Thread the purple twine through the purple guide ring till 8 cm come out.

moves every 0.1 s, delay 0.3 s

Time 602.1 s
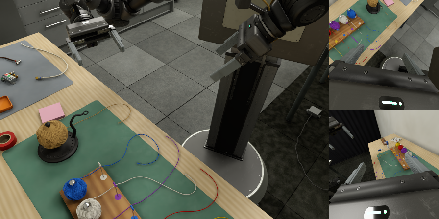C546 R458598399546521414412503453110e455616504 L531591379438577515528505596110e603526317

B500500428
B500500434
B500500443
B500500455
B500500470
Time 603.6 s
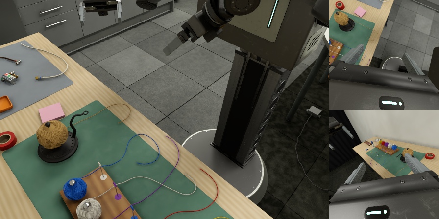C546 R450598444514521403401503486110e483616544 L512592401447577534559505580110e559526318

R484520465505497502460 L491543485494502492460
R483522460506496502460 L492547484493503491460
R486523458506496502460 L494548484493503491460
R489523456506496503460 L497549483493503491460e490527502
R495523456506497503466e472502462 L498548483493502491500
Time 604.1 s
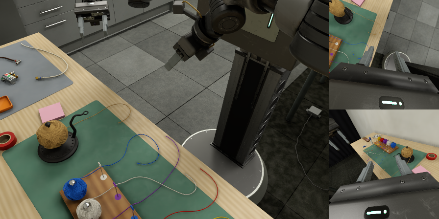C546 R444606430519528406402502481049e470611537 L508609395456585529562505578041e554539317

R500523455507496503500e475506457 L500548483493503491500
R507523457508496503500e479508456 L501546483492503490500
R513522458508495503500 L502545482491504489500
R519521460509494503500 L503543482490504487500
R521520462510494504522 L504541482489504486512
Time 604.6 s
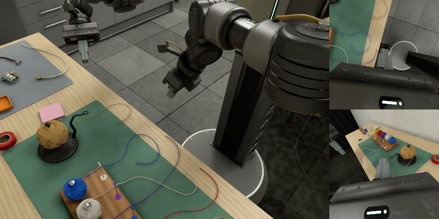C546 R441617408524540411403500474000e455611519 L507633387472594520567504574000e549552318

R522519465510494504500e484497460 L504538483489504487500
R520517469509495503500e485491467 L503533484490504488500
R515513478506496502500e489492475 L503525488492503491500
R510508486504497502500 L502516493495502494500
R506504494 L501507496
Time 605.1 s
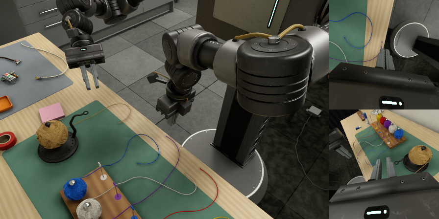C546 R451628389530555422407500464022e447612498 L509654377497600503573500568012e541560327

L501502499499500499500
R500499500
hold
hold
hold
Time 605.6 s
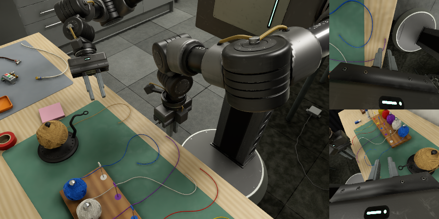C546 R453629386531557424407500462022e446611494 L509657376500600500574500567012e538562330

L500503500
L499506500
L499512500
L499516499
L499518499
L499517499
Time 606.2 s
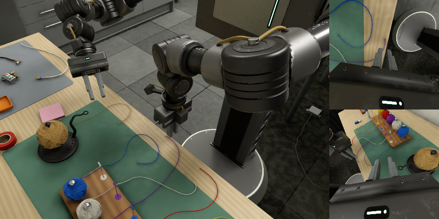C546 R453629386531557424407500462022e446611494 L509658376500600500574500567012e538564330

L500513500
L500509500
L500506500
hold
L500502500
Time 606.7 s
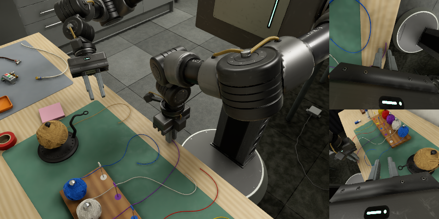C546 R453629386531557424407500462022e446611494 L508666376500600500574500567012e538569331

hold
hold
L500501500
L500500500
hold
L500500500500500500494
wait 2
L501500500
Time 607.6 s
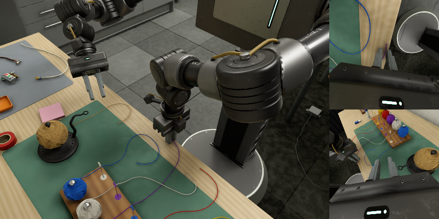C546 R453629386531557424407500462022e446611494 L508667376500600500574500567012e538569331

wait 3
L500499500
L500497500
L500491499500499500500
R500500499 L500486498501498500500
R501500497501501498500 L498483495504495501500
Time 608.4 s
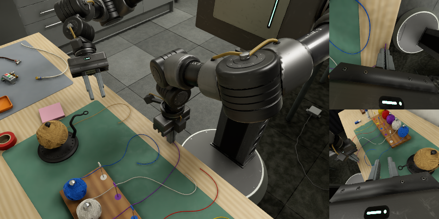C546 R453629386531557424407500462022e446611494 L508666376500600500574500567002e538569331

R502500493503503496500 L495483491507491501500
R503501485506505493500e494495484 L493485486509487501500
R504501478508507490500e492491478 L492487484511485501500
R504501474509509487500e491489472 L492488482512484502500
R504500473510510486500e491488471 L491488483512484502500
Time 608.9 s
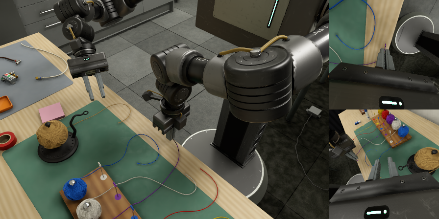C546 R453629385531558425407504465022e445611490 L507660374499600506568496573002e543565325

R505501472511511486500e493490467 L491487483512483502500
R505500471511511486500e494488466 L491487483512483502500
R506501471511511486500e496487466 L491487482512484502500
R505500471511511486500e498489466 L491488482512484502500
R505501472511511486500e500490465 L490488482512484502500
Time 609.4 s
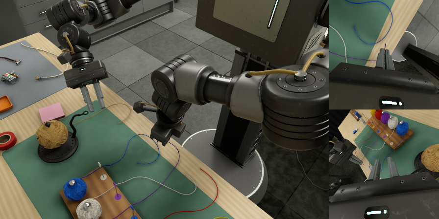C546 R455630372533563429406530482022e441605475 L503653365492597524545482587002e556567312

R505501472511511485500e500487467 L490490483512483501500
R506501472510510486500e501486467 L490492482512484501500
R505500471510510486500 L490495482512484502500
R506500471510510486500 L490496482512483502500
R506500471511511486500e505485466 L490496481512483502500
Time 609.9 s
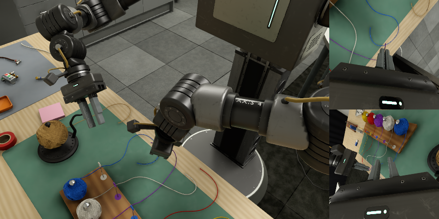C546 R458631356538566435417556509022e441599459 L497647356480589541519462591002e567570305

R506501472511511486500e504481468 L490496482512484502500
R505499471511511486500e505477468 L490497481511483502500
R505500471510511486500 L490497481511483502500
R505500472510510486500 L490497481512484502500
R506504475509509488500 L489496480512484502500
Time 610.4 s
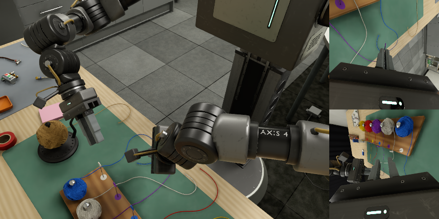C546 R460631343543568440435569531022e443591442 L493646348466580550497446584002e577577300

R507507477507507491500 L488497481511485502500
R509513481504504495500 L487498482508488501500
R510516484502502498500 L486500483506492501500
R509518488 L485501485503495501500
R508518490 L485503487
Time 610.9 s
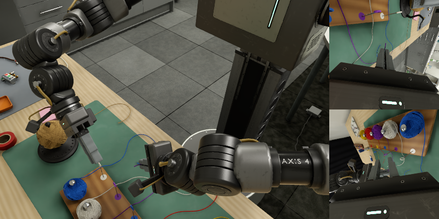C546 R464634329548567443456574550022e450587426 L487644337449568553477430568002e583583299

R507514492 L488502490
R505509495 L492502493
L496501497
hold
R500500500
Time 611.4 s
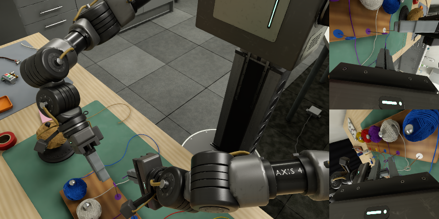C546 R467641325548567444457574551022e455588421 L481645331447566552474428565002e579584301

hold
hold
L500500499501499499500
L498500499502498498500
L496500498503496497500
L495500497504496496500
